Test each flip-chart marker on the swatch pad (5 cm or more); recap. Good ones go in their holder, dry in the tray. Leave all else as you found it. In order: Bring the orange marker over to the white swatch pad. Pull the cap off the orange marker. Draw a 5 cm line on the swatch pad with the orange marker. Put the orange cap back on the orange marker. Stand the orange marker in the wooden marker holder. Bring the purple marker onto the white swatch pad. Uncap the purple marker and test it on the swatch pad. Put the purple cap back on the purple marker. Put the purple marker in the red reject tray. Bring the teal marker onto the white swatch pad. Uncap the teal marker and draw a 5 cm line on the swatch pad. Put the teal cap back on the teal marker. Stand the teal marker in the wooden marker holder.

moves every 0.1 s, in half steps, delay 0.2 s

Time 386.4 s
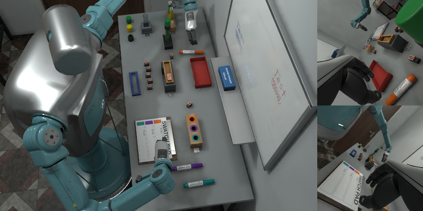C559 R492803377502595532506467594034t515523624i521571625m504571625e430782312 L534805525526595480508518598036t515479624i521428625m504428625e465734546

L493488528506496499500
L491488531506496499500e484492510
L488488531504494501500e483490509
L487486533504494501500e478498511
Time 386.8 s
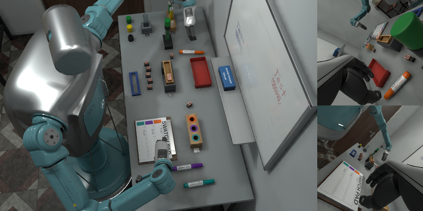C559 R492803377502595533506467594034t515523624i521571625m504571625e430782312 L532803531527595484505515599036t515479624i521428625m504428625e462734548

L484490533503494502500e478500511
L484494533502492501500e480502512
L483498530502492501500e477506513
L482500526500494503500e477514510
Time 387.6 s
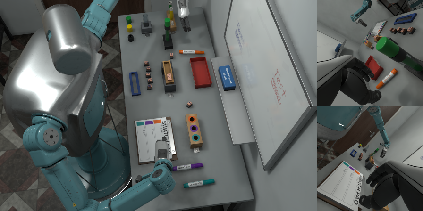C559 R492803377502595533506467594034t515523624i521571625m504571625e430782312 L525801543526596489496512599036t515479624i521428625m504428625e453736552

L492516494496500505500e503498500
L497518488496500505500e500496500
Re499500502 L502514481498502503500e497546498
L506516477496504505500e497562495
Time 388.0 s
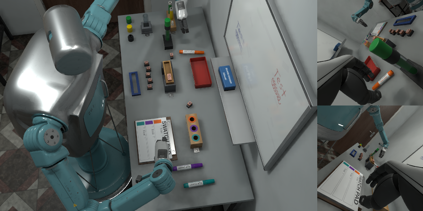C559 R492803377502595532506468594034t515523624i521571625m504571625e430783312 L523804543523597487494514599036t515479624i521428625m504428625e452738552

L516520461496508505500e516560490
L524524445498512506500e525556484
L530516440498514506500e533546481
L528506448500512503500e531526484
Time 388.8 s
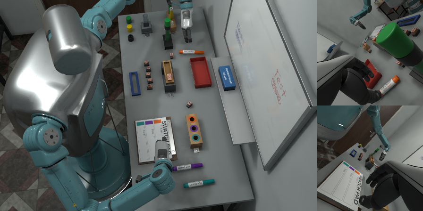C559 R492803377502595532506468594034t515523624i521571625m504571625e430782312 L527808531517597485502515599036t515479624i521428625m504428625e456750549

L513496480501506498500e516502492
L512496484503504500500e513502493
L510496488502504501500e511500493
L505496491
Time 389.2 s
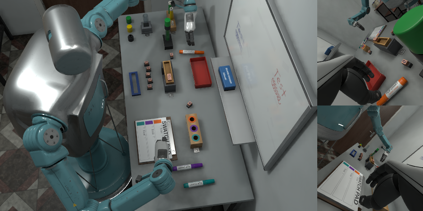C559 R492803377502595532506467594034t515523624i521571625m504571625e430782312 L531808526516598485507514599036t515479624i521428625m504428625e460751547

L504498495
hold
hold
L500502500502500501500
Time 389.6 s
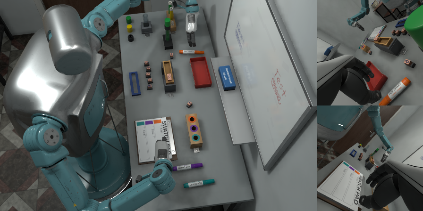C559 R492803377502595532506467594034t515523624i521571625m504571625e430783312 L532807524515598486508513599036t515479624i521428625m504428625e462751546

L497514500506500505500
L494530498510502510500
L491550498512502517500
L491566498514502521500
L493566497510502516500
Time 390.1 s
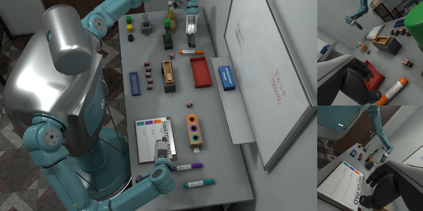C559 R492803377502595532506467594034t515523624i521571625m504571625e430783312 L531810524511599489508510599036t515479624i521428625m504428625e463752545

L496558499507502508500
L497544500
L500528500
L500518500
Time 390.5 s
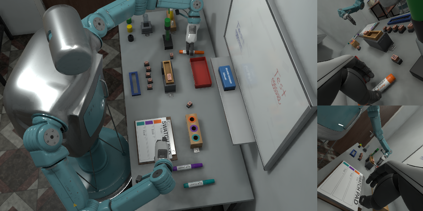C559 R492803377502595532506467594034t515523624i521571625m504571625e430783312 L529824524500600496509504600036t515479624i521428625m504428625e468759540

L500514500
L500510500
hold
hold
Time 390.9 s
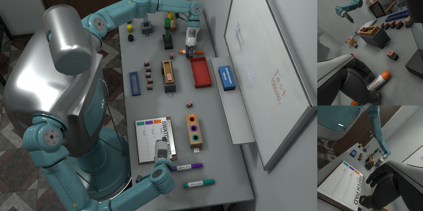C559 R492803377502595532506467594034t515523624i521571625m504571625e430783312 L529828524500600497509503600036t515479624i521428625m504428625e469761538

L500504500t500496501i500505500m500505500
L503502500
Lt500496500i500505500m500505500
Lt499494500i500506500m500505500
Lt499494500i500505500m500505500
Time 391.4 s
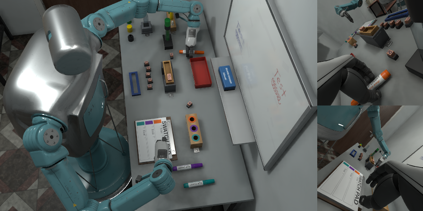C559 R492803377502595533506467594034t515523624i521571625m504571625e430783312 L529828524500600497509503600031t516477625i521431626m504431625e469761538

Li500506500m500505500
Lt499493499i500506500m500505500
Lt499492499i500506500m500505500
Li500506500m500505500
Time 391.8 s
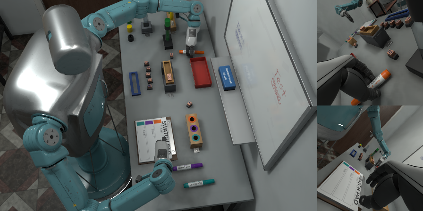C559 R492803377502595533506467594034t515523624i521571625m504571625e430783312 L530828524500600497509503600021t516474625i521437626m504437625e470761538

Lt500496499i500503499m500501499
Lt501490497i500506497m500502498
Lt501484495i499509496m500504498
R500500500 L500500497t501482494i499510496m500505498
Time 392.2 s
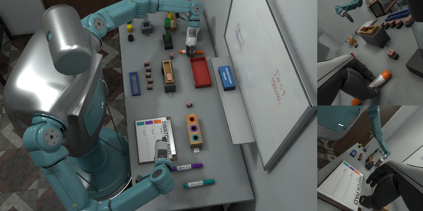C559 R492803377502595533506467594034t515523624i521571625m504571625e430783312 L530828524500600497509503600016t515472625i521441626m504441626e470761538

R497502498500506500500 L498480496
R492502494500514500500 L496454492i500511496m500505498
R485502490500524500500 L490430477
R482504488500530500500 L483418461497502500500
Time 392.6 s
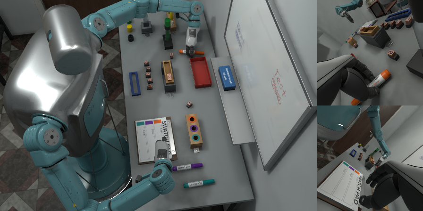C559 R492803377502595532508467594034t515523624i521571625m504571625e429783312 L529827524500600497509503600014t515470624i521442625m504441625e469760538

R480506487500532500500 L475418444496504502500
R482506488500530500500 L471426431496506502500e477460522
R485504490500522500500 L465444418494508501500e481468518
R491502493500516500500 L462460410493508502500e486480512
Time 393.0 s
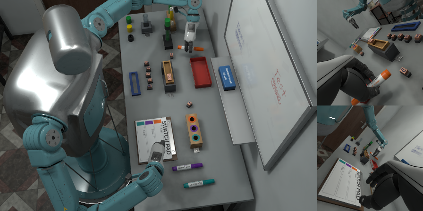C559 R488804375509595531526468591034t515523624i521571625m504571625e419783307 L526811516500600496510504599014t515470624i522442625m504441625e463753545

R495502496 L459476404493506502500
L459484401493506502500
L456492401493508502500
L458498402493508502500
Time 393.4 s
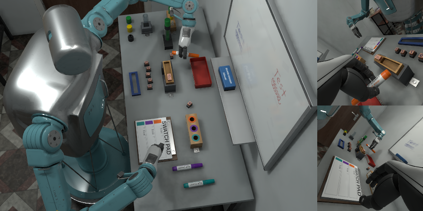C559 R486805373513595530538468587034t515523624i521571625m504571625e412782305 L518801497499600493515507599014t515470624i522442625m504441625e460748547

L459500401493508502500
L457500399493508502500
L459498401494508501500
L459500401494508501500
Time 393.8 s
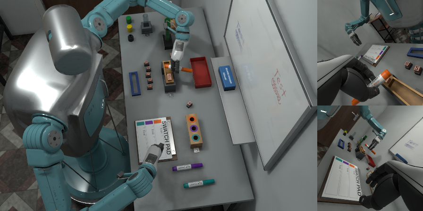C559 R486805373512595530537468587034t515523624i521571625m504571625e412782305 L509800476497599489521512597014t515470624i522442625m504441625e462751546

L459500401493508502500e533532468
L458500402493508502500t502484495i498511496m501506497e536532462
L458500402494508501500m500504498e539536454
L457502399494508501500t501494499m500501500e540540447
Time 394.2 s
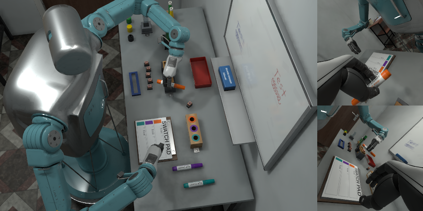C559 R486805373512595530537468587034t515523624i521571625m504571625e412782305 L500800454495599485526515595007t515466623i522445624m504442625e469758540

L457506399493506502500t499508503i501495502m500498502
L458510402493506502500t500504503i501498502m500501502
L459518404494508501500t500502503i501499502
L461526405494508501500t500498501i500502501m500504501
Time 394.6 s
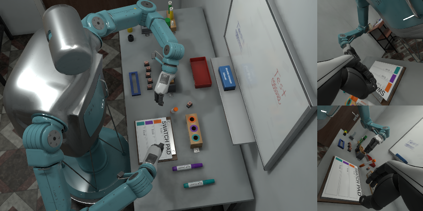C559 R486805373512595530537468587034t515523624i521571625m504571625e412782305 L491801433493598482532519593000t515459622i520448623m504445624e477766528

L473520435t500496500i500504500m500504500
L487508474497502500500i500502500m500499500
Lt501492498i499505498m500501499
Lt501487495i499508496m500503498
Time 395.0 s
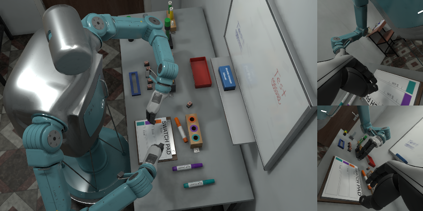C559 R486805373512595530537468587034t515523624i521571625m504571625e412782305 L483805414491597479536523591000t515461624i521447626m504448625e483775514

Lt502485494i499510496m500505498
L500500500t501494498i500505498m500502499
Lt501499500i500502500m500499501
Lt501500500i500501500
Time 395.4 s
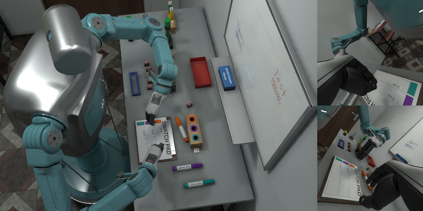C559 R486805373512595530537468587034t515523624i521571625m504571625e412782305 L482805414491597478536523590000t515457623i521449625m504450624e483775513

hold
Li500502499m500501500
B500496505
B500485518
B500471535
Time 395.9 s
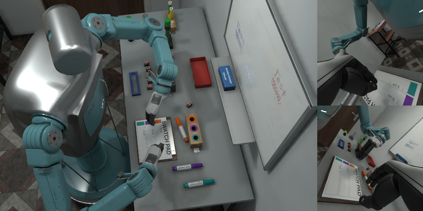C559 R486805373512595530537468587034t515523624i521571625m504571625e412782305 L482805414491597478536523590000t515458624i522448626m504449625e483775513

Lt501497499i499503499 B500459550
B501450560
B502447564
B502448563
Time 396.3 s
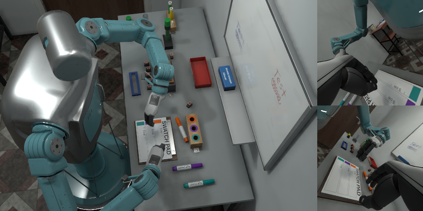C559 R489805372509595531529468590034t515523624i521571625m504571625e422782296 L481805412493597478527523593000t515458624i522448625m504450625e471775511

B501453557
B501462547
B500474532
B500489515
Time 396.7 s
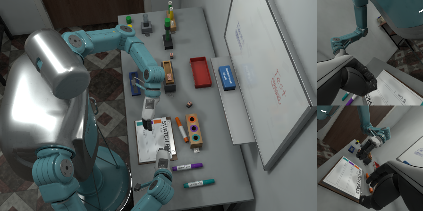C559 R494805368503595532511468594034t515523624i521571625m504571625e442782282 L478805407498597477509523597000t515458624i521448625m504450625e450775502

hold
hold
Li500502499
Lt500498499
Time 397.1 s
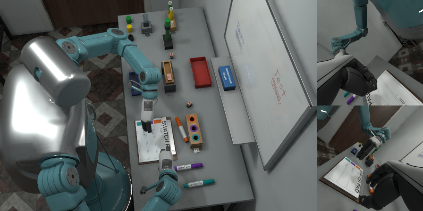C559 R495805368501595532505468594034t515523624i521571625m504571625e449782279 L478805405499597477503523597000t515458624i521448625m504450625e444775499

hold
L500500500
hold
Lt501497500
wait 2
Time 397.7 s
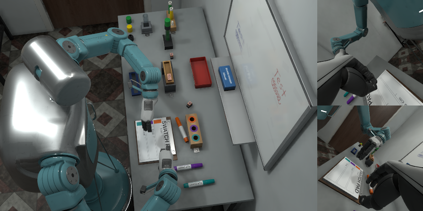C559 R495805368501595532505468594034t515523624i521571625m504571625e449782279 L478805405499597477503523597000t515459623i521449625m504450625e444775499

L505500504500492500500t501498500m500499500
L511502506500482500500t501504500i500496500m500494500
L514504508501472498500t500511500i500491500m500490500
L517504511501464498500t500514500i500492499m500489500
L518504512501462498500i500489500m500489500
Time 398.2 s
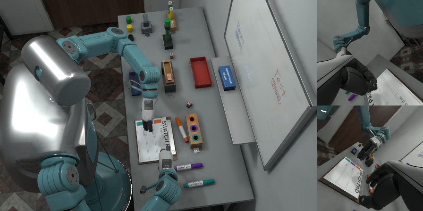C559 R495805368501595532505468594034t515523624i521571625m504571625e449782279 L479805406501597477497523597000t515459624i521447625m504448625e443775500

L520504513501462498500
L521502512501462498500
L520504511501460498500
L520504513502460497500
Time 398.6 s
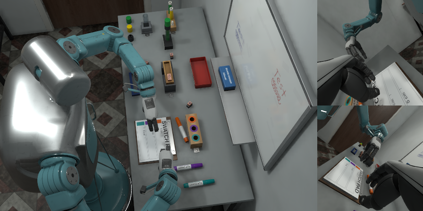C559 R495805368501595532505468594034t515523624i521571625m504571625e449782279 L483806409508597479471522593022t515472624i521436625m504435625e439776503

L518504512502462497500
L520504511501462498500
L520504511501460498500
L521504512501460498500
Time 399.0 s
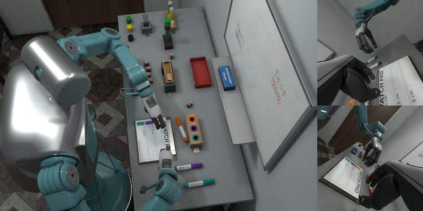C559 R495805368501595532505468594034t515523624i521571625m504571625e449782279 L488807411515598483446522582024t515473624i521434625m504434625e435779502

L521504512501462498500
L521506512502462497500
L521504509502462497500
L520504511501462498500
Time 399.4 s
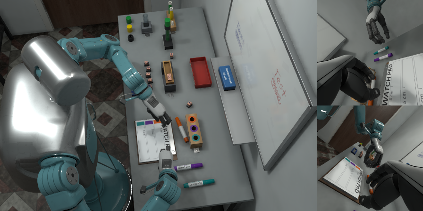C559 R495805368501595532505468594034t515523624i521571625m504571625e449782279 L492808414519598489425522563024t515473624i521434625m504434625e433785498

L521504512501460498500
L521504512502460497500
L521504509502462497500
L520506511501462498500
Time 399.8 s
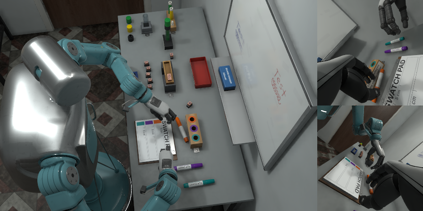C559 R495805368501595532505468594034t515523624i521571625m504571625e449782279 L497809417523597496411523539024t515473624i521434625m504434625e434791491

L521506512501462498500
L522504510504462498500
L522504510504462498500e519510457
L522504510501460498500e521508458
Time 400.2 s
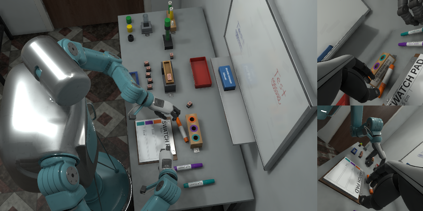C559 R495805368501595532505468594034t515523624i521571625m504571625e449782279 L501810420524597503404524513024t515473624i521434625m504434625e435796482

L521504512501460498500
L521504509501462498500
L521504509501464498500
L517502508501472498500
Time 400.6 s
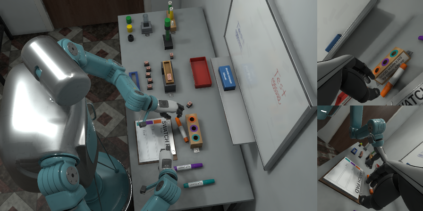C559 R495805368501595532505468594034t515523624i521571625m504571625e449782279 L506811422523597512404524484024t515473624i521434625m504434625e439798472

L511502506501480498500
L505500504501490498500
hold
L500500500
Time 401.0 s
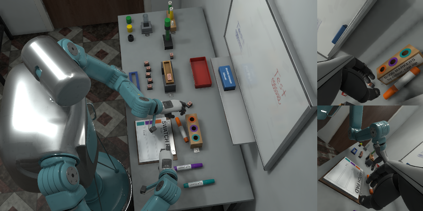C559 R495805368501595532505468594034t515523624i521571625m504571625e449782279 L510811424521596517410525465024t515473624i521434625m504434625e442799465

hold
L500504500
L502522501493500502500
L502542501486500504500
L503556502486500502500
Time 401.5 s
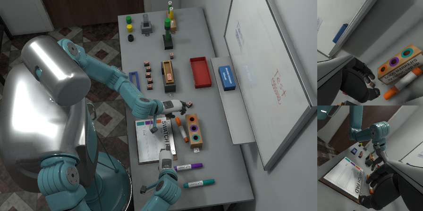C559 R495805368501595532505468594034t515523624i521571625m504571625e449782279 L510812424521596517411526463024t515473624i521434625m504434625e442799465

L503558502490502500500e475508516
L503548502494502501500
L502534501
L502522501
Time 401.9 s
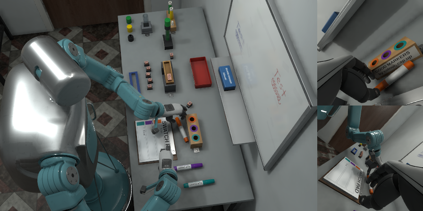C559 R495805368502595532505468594034t515523624i521571625m504571625e449782279 L510823424519598509410521462024t515473624i521434625m504434625e436802467

L503516500
hold
Li500497501
Lt501500500
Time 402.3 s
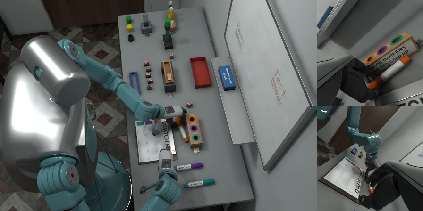C559 R495805368502595532505468594034t515523624i521571625m504571625e449782279 L511827424519598508410521462023t515473624i521436625m504434625e435802467

hold
L502506501500500503500t501498500i500502500m500502500
L502506501499502507500t501496500i500505500m500504500
L504506501497502510500i500505500
L504506501497502507500i500506500m500504501
L502504501t500497501i500506500m500504501
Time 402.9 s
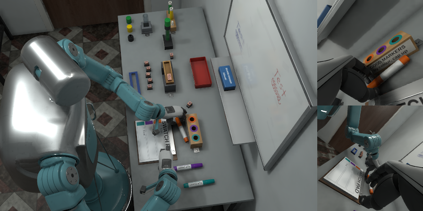C559 R495805368502595532505468594034t515523624i521571625m504571625e449782279 L511828424516598507409518463019t515470624i521437626m504436625e435802467

Lt501502500i500501499m500505500
Li500500499m500506499
Lt501494498i500506498m500502498
Lt501488497i500510497m500503498
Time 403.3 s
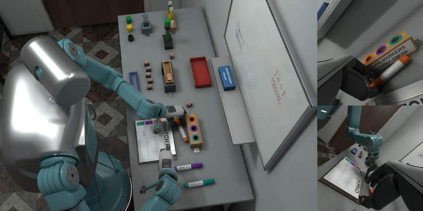C559 R495805368501595532505468594034t515523624i521571625m504571625e449782279 L511828424514599505408515463015t515470624i521440626m504440626e436802467

Lt502482496i499512497m500504498
Lt502483495
L500500500
L496484499502506501500i500512496
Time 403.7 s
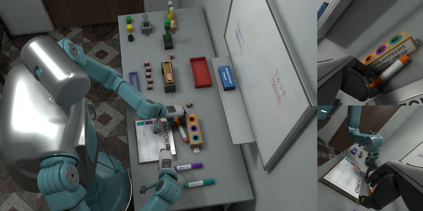C559 R495805368502595532505468594034t515523624i521571625m504571625e449782279 L511828424514599506408515463012t515468624i521441626m504441625e435802467

L493464499502514501500m501505498
L487450497501524498500
L483452492500532500500
L485470490500536503500e504484537
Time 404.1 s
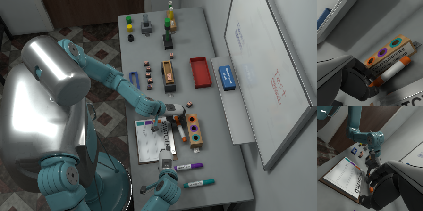C559 R495805368501595532505468594034t515523624i521571625m504571625e449782279 L510823424514599505406515469012t515468624i522442626m504440625e436801469

L487488487500536503500e501484537
L487498484502538501500
L487500482502538501500
L488500483502538504500
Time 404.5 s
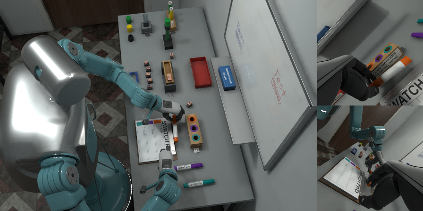C559 R495805368501595532505468594034t515523624i521571625m504571625e449782279 L507817422514599502401514495012t515468624i522442626m504440625e437798476

L488500486502538504500
L487498484500540503500
L487498484502540501500
L487500484502538501500
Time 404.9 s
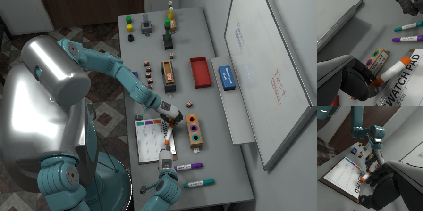C559 R495805368501595532505468594034t515523624i521571625m504571625e449782279 L504817418513599500404512524012t515468624i522442626m504440625e436795482

L488500483500538503500
L488500486500538503500
L487500484500538503500
L487500484502538504500
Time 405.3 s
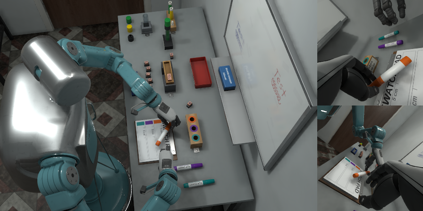C559 R495805368501595532505468594034t515523624i521571625m504571625e449782279 L501817414511599498414511550012t515468624i522442626m504440625e437792487

L488500483503538502500
L490500484502538501500
L487502484500538503500
L487502484502538504500
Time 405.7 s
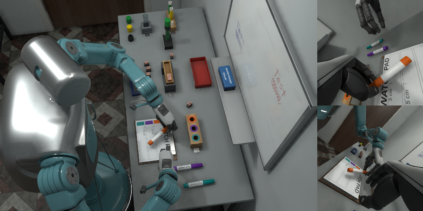C559 R495805368501595532505468594034t515523624i521571625m504571625e449782279 L498817411509600497432508573012t515468624i522442626m504440625e440788490

L488502483502538504500
L488500483500538503500
L488502486502538501500
L487502484502538501500
